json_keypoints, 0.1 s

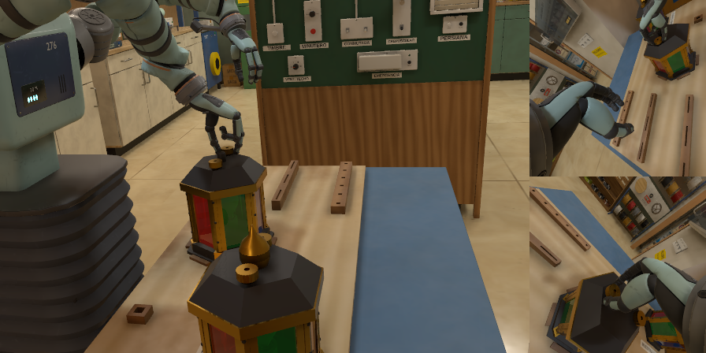R 426 41 201, 0 -1 -100, 100 0 0, 13, tips 13 21 105, 13 57 106, 5 38 58. L 405 312 289, 0 0 -100, -79 61 0, 34, tips 13 -16 104, 20 -62 105, 6 -62 105. Base. Camera 720 -859 491, -23 91 -35, 97 21 -8
{"right": {"points": [425.9, 41.3, 321.2, 409.1, 40.5, 201.2, 442.5, 40.5, 201.2], "thumb": [13.5, 21.4, 104.7], "index": [12.7, 56.8, 106.0], "middle": [5.4, 37.8, 58.4]}, "left": {"points": [405.4, 312.0, 409.0, 384.1, 328.6, 289.0, 426.5, 295.6, 289.0], "thumb": [12.7, -16.0, 104.3], "index": [20.1, -62.5, 105.4], "middle": [5.7, -62.2, 104.8]}, "base": [0.0, 0.0, 0.000]}

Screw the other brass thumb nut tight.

{"right": {"points": [426.0, 41.4, 320.7, 407.2, 40.6, 200.7, 444.6, 40.7, 200.7], "thumb": [8.4, 18.4, 103.7], "index": [16.7, 58.8, 105.0], "middle": [5.4, 37.8, 57.6]}, "left": {"points": [405.3, 312.3, 408.9, 384.0, 328.8, 289.0, 426.4, 295.9, 288.9], "thumb": [13.1, -15.8, 104.3], "index": [20.1, -62.6, 105.3]}, "base": [-0.1, 0.0, 0.000]}
